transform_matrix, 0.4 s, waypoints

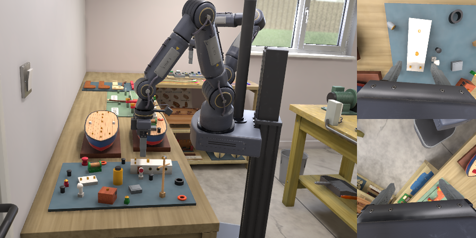R 227 -420 325, 0 1 -100, 43 90 1, 110. L 302 430 96, 0 1 -100, -28 96 1, 72. Base. Camera 4 1571 563, 15 -95 -28, -98 -17 6
right matrix: -0.904 0.428 0.002 0.227 0.428 0.904 0.006 -0.420 0.001 0.006 -1.000 0.325; gripper: 0.110
left matrix: -0.960 -0.281 0.000 0.302 -0.281 0.960 0.005 0.430 -0.001 0.005 -1.000 0.096; gripper: 0.072
base: 0.000 0.000 0.000

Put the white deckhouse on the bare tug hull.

right matrix: -0.909 0.417 -0.005 0.227 0.417 0.909 0.003 -0.420 0.005 0.001 -1.000 0.325
left matrix: -0.963 -0.271 -0.003 0.271 -0.271 0.963 -0.002 0.420 0.003 -0.001 -1.000 0.082
